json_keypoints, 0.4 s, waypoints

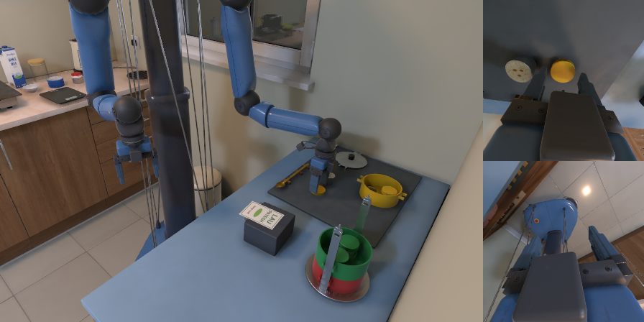R 270 -170 139, 0 0 -100, 0 -100 0, 94. L 391 431 42, 0 0 -100, 47 -88 0, 63. Base. Camera 1140 -186 716, -78 32 -53, 37 93 3
{"right": {"points": [269.7, -169.9, 259.4, 269.8, -112.9, 139.4, 269.8, -226.9, 139.3]}, "left": {"points": [391.3, 430.9, 161.6, 410.5, 394.3, 41.6, 371.5, 467.5, 41.6]}, "base": [0.0, 0.0, 0.000]}

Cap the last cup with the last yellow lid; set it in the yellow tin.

{"right": {"points": [269.9, -169.8, 259.4, 270.0, -112.7, 139.4, 270.0, -226.7, 139.4]}, "left": {"points": [391.7, 432.4, 144.4, 410.5, 395.7, 24.4, 371.6, 468.9, 24.5]}, "base": [-0.1, -0.1, 0.000]}
